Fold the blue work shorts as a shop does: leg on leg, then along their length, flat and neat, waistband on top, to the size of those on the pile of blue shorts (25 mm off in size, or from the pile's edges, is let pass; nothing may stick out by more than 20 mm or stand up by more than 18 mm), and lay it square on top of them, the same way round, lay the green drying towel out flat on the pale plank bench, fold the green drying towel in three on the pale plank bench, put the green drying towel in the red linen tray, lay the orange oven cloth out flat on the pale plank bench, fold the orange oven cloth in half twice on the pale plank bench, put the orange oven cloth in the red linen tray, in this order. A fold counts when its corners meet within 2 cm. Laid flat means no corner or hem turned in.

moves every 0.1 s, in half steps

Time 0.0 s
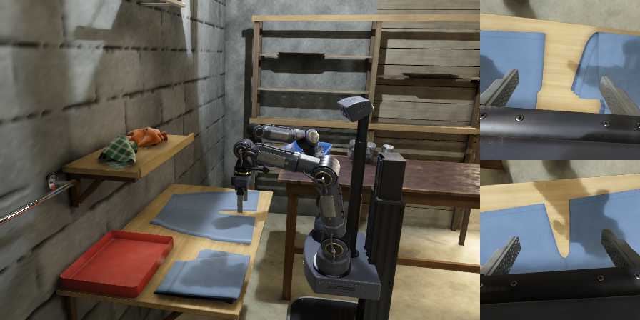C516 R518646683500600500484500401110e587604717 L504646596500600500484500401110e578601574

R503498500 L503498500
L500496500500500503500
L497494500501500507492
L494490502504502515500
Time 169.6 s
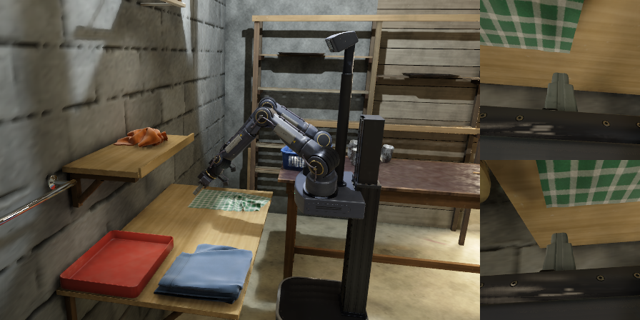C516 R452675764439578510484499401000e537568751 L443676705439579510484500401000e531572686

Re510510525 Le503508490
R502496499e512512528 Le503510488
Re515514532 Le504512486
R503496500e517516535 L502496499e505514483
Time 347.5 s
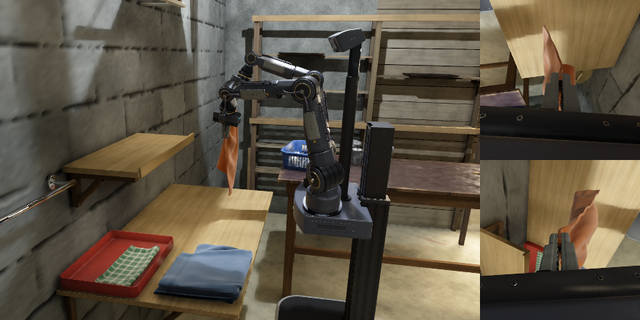C516 R490562719461592495592539510003e587531711 L484590659492591541405480525003e561532604

R497512500499524498500 L485462478483488514500
R497514500500526497500 L487462480483488514500
R497514500502524499500 L486462483483488514500
R498514497502518499500 L486462483483490514500
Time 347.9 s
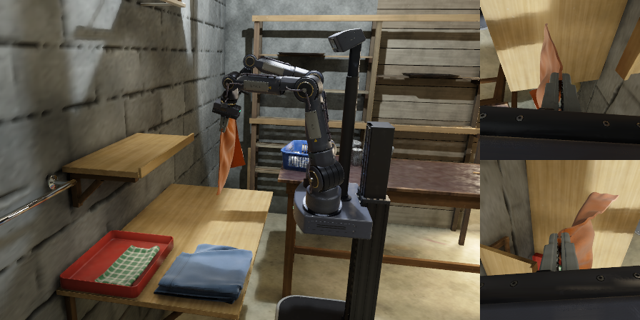C516 R489565719462593502592538496003e587530710 L481583655481594530406475521003e563531606

R496514495500512500500 L486462483481490515500
R496514495500510500500 L486460483482490516500
R496514495500508500500 L488462484483488514500
R498512494500508500500 L489464486484490512500
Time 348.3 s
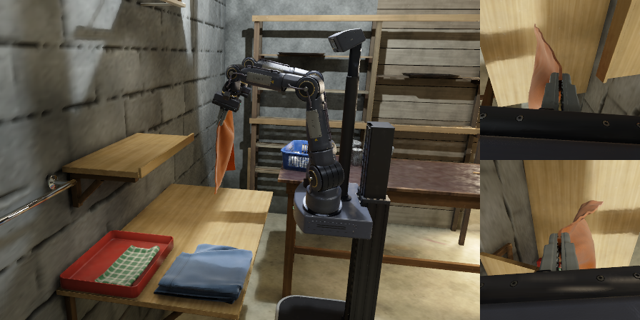C516 R488568718463593505592538488003e586530708 L477575652469594514407467517003e565531609

R498512494500506500500 L488468489486492511500
R499510496500504500500 L493476491489494509500
R500506497500504500500 L495482494492494506500
R500502497 L500490497
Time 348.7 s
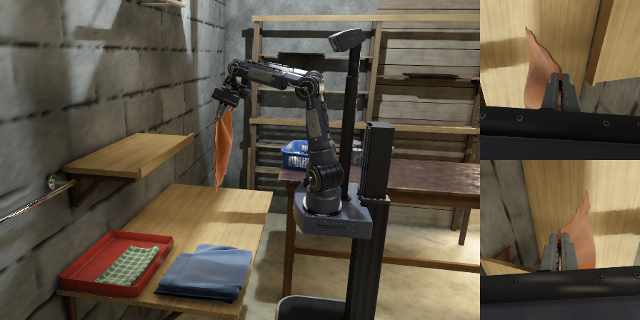C516 R487570718463593506591537485003e586530708 L475570650464593506408463515003e566532613

hold
hold
hold
hold
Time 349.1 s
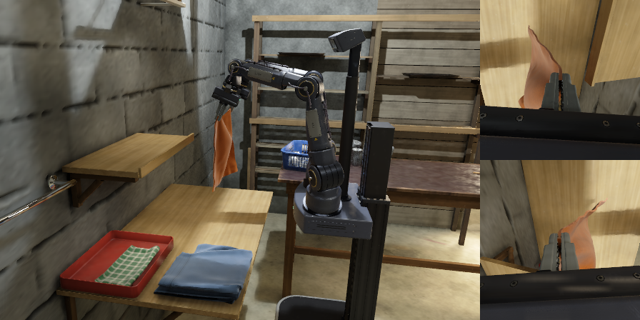C516 R487570717463593506591537485003e586530707 L475570650464593506408463515003e566532613

hold
hold
L503500498
hold
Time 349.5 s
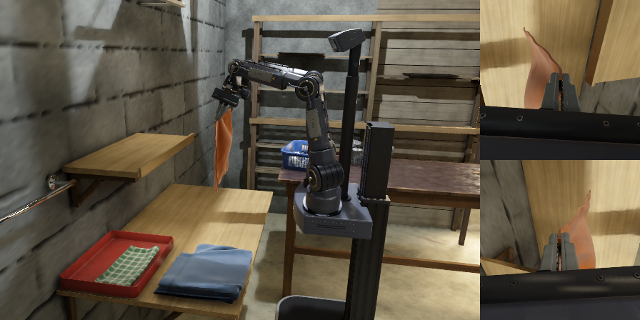C516 R487570717463593506591537485003e586530707 L475570650464593506408463515003e566532613

hold
hold
hold
hold
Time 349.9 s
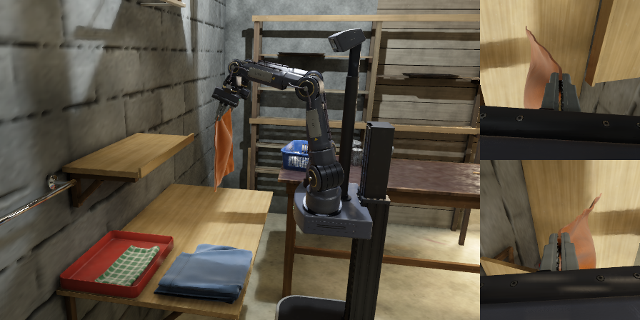C516 R487570717463593506591537485003e586530707 L475570650464593506408463515003e566532613

hold
hold
hold
hold
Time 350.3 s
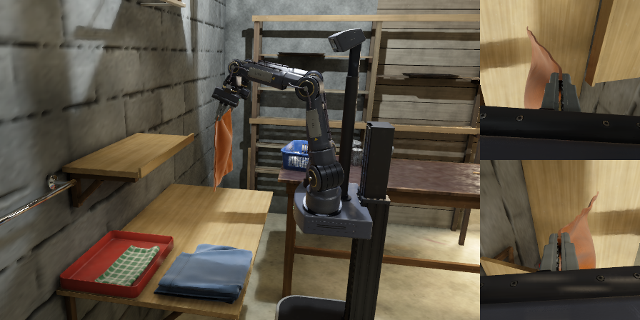C516 R487570717463593506591537485003e586530707 L475570650464593506408463515003e566532613

hold
hold
hold
hold
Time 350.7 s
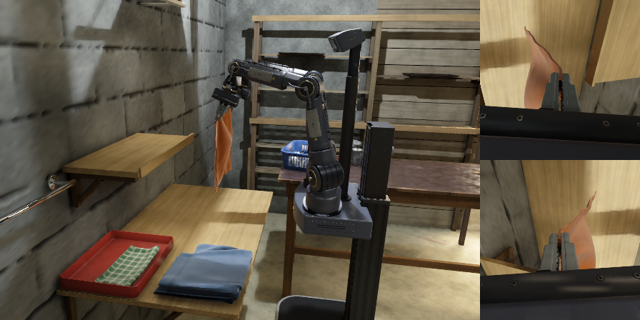C516 R487570717463593506591537485003e586530707 L475570650464593506408463515003e566532613

hold
hold
hold
hold
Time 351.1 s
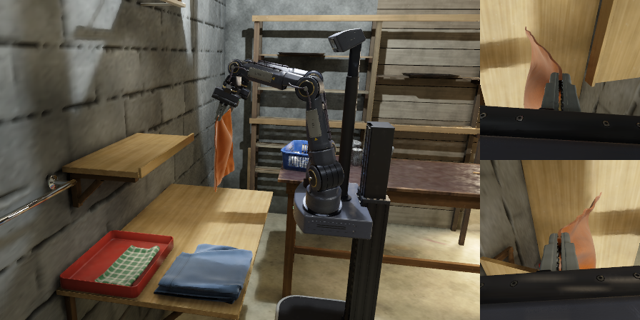C516 R487570717463593506591537485003e586530707 L475570650464593506408463515003e566532613

hold
hold
hold
hold
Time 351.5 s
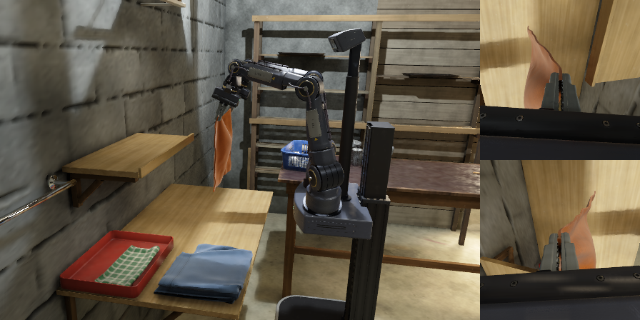C516 R487570717463593506591537485003e586530707 L475570650464593506408463515003e566532613

hold
hold
hold
hold
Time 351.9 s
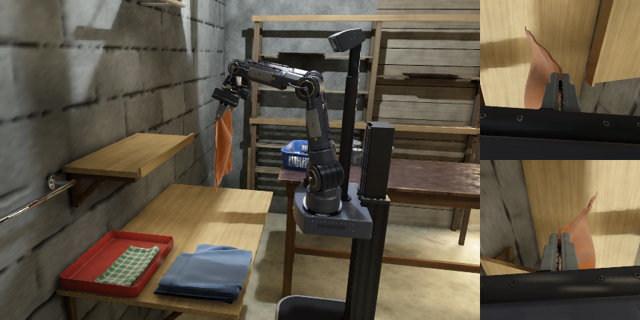C516 R487570717463593506591537485003e586530707 L475570650464593506408463515003e566532613

hold
hold
hold
hold
